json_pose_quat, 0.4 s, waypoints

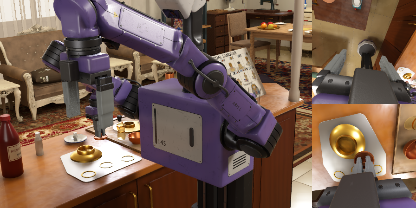R -4 -552 1030, -1 0 -100, -100 2 1, 12. L 560 170 1409, 0 0 -100, 0 -100 0, 94. Base. Camera 1051 856 1684, -67 -68 -29, -70 71 -3
{"right": {"position": [-0.004, -0.552, 1.030], "rotation": [0.001, 0.701, -0.713, -0.003], "gripper": 0.012}, "left": {"position": [0.560, 0.170, 1.409], "rotation": [0.001, -1.000, 0.000, -0.001], "gripper": 0.094}, "base": [0.000, 0.000, 0.000]}

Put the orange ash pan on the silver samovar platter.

{"right": {"position": [0.047, -0.586, 1.022], "rotation": [-0.001, 0.701, -0.713, -0.001], "gripper": 0.000}, "left": {"rotation": [0.000, -1.000, 0.000, -0.001]}}
